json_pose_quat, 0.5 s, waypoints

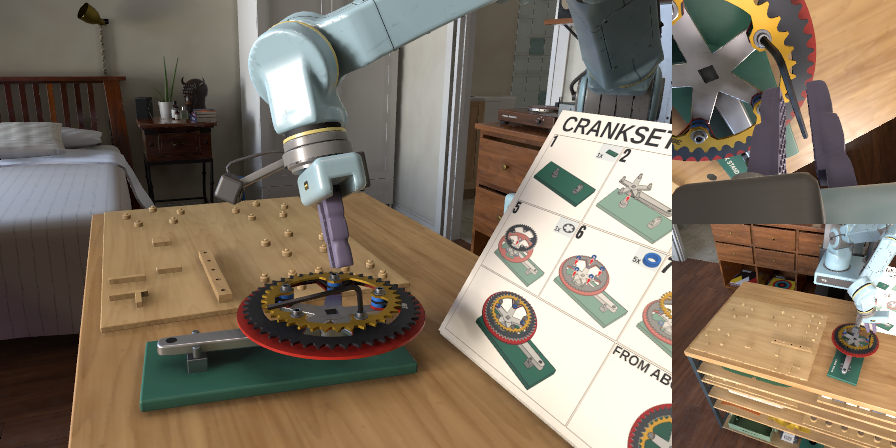R 632 226 968, -8 36 -93, 13 93 34, 14. Base. Camera 822 714 1156, -34 -89 -29, -93 35 1
{"arm": {"position": [0.632, 0.226, 0.968], "rotation": [0.053, -0.058, -0.981, -0.179], "gripper": 0.014}, "base": [0.000, 0.000, 0.000]}

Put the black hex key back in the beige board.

{"arm": {"position": [0.652, 0.212, 0.963], "rotation": [0.036, -0.071, -0.886, -0.456], "gripper": 0.015}}
